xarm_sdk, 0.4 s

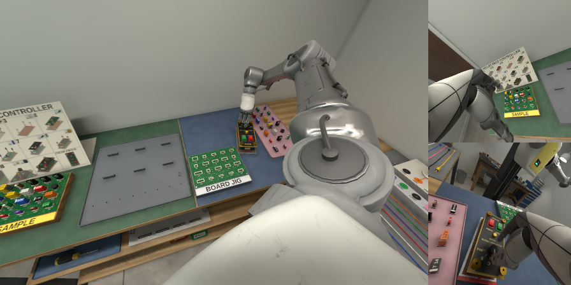R 496 -585 87, -3 4 -100, -56 82 5, 18, tips 15 27 134, 16 75 136, 7 47 80, -11 43 71. L 579 344 418, 0 0 -100, -100 0 0, 104, tips 9 10 133, 25 -112 135, 6 -113 135, -11 -113 131. Base. Head -39 48. Camera 116 -51 642, 51 -42 -75, -63 -77 0
right.set_servo_cartesian([495.6, -584.5, 86.8, 177.3, 0.0, -145.6])
right.set_gripper_position(147)
right.move_thumb(14.6, 26.7, 134.3)
right.move_index(16.4, 74.7, 135.6)
right.move_middle(7.0, 46.9, 80.2)
right.move_ring(-10.6, 43.3, 71.0)
left.set_servo_cartesian([579.3, 343.8, 417.7, 179.9, 0.0, -90.0])
left.set_gripper_position(850)
left.move_thumb(8.8, 9.9, 133.1)
left.move_index(24.9, -112.5, 134.8)
left.move_middle(6.5, -112.6, 135.3)
left.move_ring(-11.4, -113.3, 131.3)
base.move(0.0, 0.0, 0.0)
head.move(-39.3, 48.3)

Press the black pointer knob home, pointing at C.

right.set_servo_cartesian([495.1, -584.8, 71.4, 177.7, 0.0, -145.6])
right.set_gripper_position(143)
right.move_thumb(14.6, 26.9, 134.2)
right.move_index(16.3, 74.4, 135.6)
right.move_middle(7.0, 47.0, 80.3)
left.set_servo_cartesian([579.3, 344.2, 417.5, 179.8, -0.1, -90.0])
head.move(-39.2, 48.3)
